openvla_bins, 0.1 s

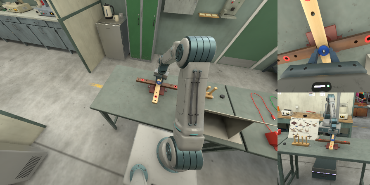R 182 -94 835, 0 58 82, 90 36 -25, 37. Base. Camera 728, 0 -57 -82

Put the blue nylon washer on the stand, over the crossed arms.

128 128 129 128 128 128 62 128 128 128
